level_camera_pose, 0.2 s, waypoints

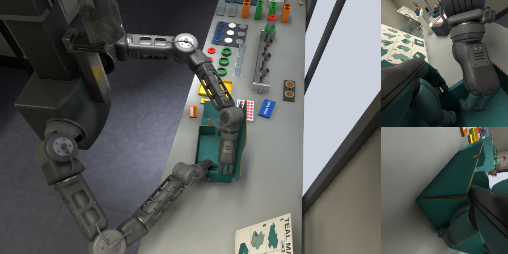R 69 1159 559, 56 81 -18, 14 13 98, 3, tips 14 37 123, 18 55 123, 5 55 123, -13 55 121. L 108 1080 577, 0 100 -2, 11 2 99, 40, tips 15 -18 124, 21 -74 125, 4 -71 124, -13 -76 122. Base. Camera 1178, -2 81 58, 100 2 0
R517790390556581482514513598003t500500500i500500500m500500500r500500500 L527770394500600498511502599040t500500500i500500500m500500500r500500500 B500500500

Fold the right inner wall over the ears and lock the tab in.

R517795389557580480514514598000t506534482i502485494m500493497r501496499 L527773396500600501511499599046i500497501m498488505
